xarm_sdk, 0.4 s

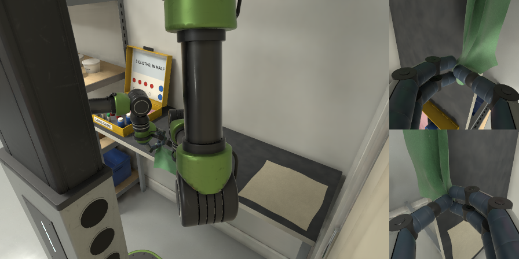R 317 -69 97, 63 0 -77, 77 0 63, 0, tips 0 -10 143, 12 2 144, -12 0 145. L 327 123 94, 63 0 -78, -78 0 -63, 0, tips 0 8 143, 12 -6 144, -12 -4 145. Base. Camera -290 -486 718, 68 49 -54, 59 -81 2
right.set_servo_cartesian([316.5, -68.7, 97.4, 140.6, 0.0, 89.9])
right.set_gripper_position(0)
right.move_thumb(0.0, -10.4, 143.0)
right.move_index(11.5, 2.3, 143.9)
right.move_middle(-11.5, -0.4, 145.3)
left.set_servo_cartesian([326.7, 122.7, 93.5, -140.9, 0.1, -90.0])
left.set_gripper_position(0)
left.move_thumb(0.0, 7.7, 142.6)
left.move_index(11.5, -6.0, 144.3)
left.move_middle(-11.5, -3.8, 144.8)
base.move(0.0, 0.0, 0.0)

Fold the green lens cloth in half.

right.set_servo_cartesian([285.5, -69.0, 106.5, 137.4, 0.1, 89.9])
right.move_thumb(0.0, -0.8, 138.7)
right.move_index(11.5, -3.6, 141.0)
right.move_middle(-11.5, -9.4, 140.9)
left.set_servo_cartesian([297.8, 122.9, 102.6, -137.5, 0.0, -89.9])
left.move_thumb(0.0, -0.5, 138.8)
left.move_index(11.5, 0.5, 141.2)
left.move_middle(-11.5, 5.1, 140.6)
base.move(0.0, 0.1, 0.0)
